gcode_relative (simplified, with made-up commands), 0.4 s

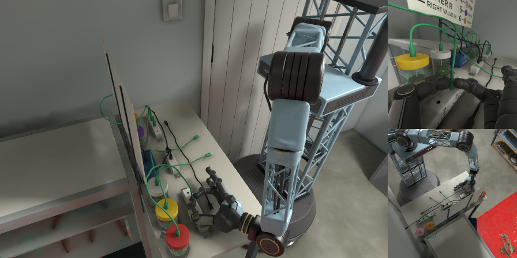R 663 214 905, 51 -86 -8, -86 -51 0, 5, tips 0 -16 158, 30 111 168, 0 13 160, -30 112 167. Camera 910 665 1678, -36 -65 -67, -88 47 1

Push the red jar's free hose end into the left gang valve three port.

G91 G1 X-2.2 Y2.7 Z-5.1 A0.0 B0.0 C0.0 S0.0
M100 (index) 0.0 -9.8 6.5
M100 (ring) 0.0 -7.4 4.0
